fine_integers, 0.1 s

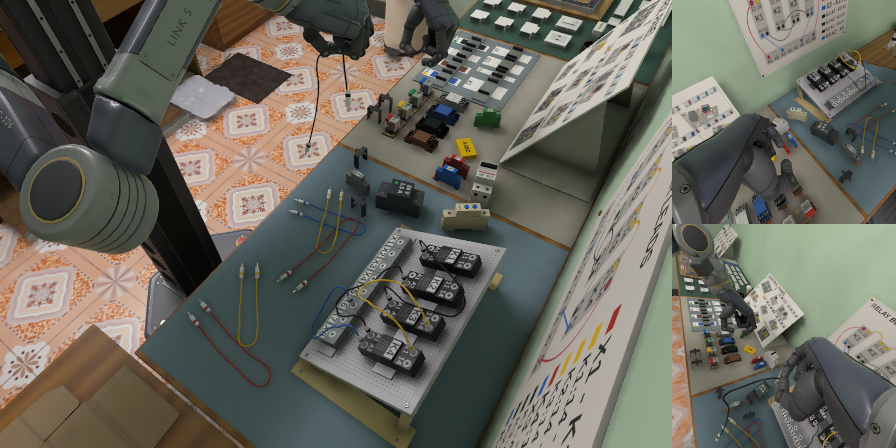R 402 163 350, -4 22 -98, 74 66 12, 0, tips 18 40 107, 19 51 108, 7 44 67, -10 41 60, -21 41 54. L 415 378 217, -9 -35 -93, -97 26 0, 10, tips 18 -30 106, 18 -65 108, 6 -44 74, -10 -40 66, -21 -39 59. Base. Camera 746 -315 734, -37 46 -80, 82 58 -5
40193,16344,35026,-12084,-27495,-2758,0,1762,4002,10681,1948,5100,10769,674,4405,6726,-994,4127,5975,-2142,4066,5406,41522,37814,21654,17249,-22490,3255,956,1756,-2960,10621,1761,-6476,10814,639,-4356,7403,-1010,-4037,6574,-2127,-3863,5914,0,0,0

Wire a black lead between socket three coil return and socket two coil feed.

40248,11033,35346,-13636,-26182,-2850,19,1843,4449,10425,1961,4769,10603,673,4403,6567,-998,4177,5864,-2116,4067,5289,41249,33079,20195,17258,-22484,3269,1003,1764,-2946,10672,1723,-6500,10804,637,-4362,7347,-1019,-4046,6558,-2063,-3885,5950,-8,1,-2
